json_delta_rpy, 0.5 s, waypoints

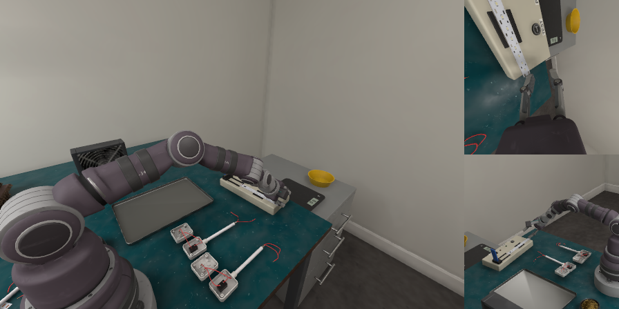R 476 -24 59, 71 7 -70, 69 7 72, 28. Camera 60 -270 419, 59 69 -43, 76 -65 0

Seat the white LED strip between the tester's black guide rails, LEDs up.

{"arm": {"position": {"x": -2.0, "y": 14.6, "z": -1.4}, "rotation": {"roll": 0.0, "pitch": 0.1, "yaw": 0.0}}}
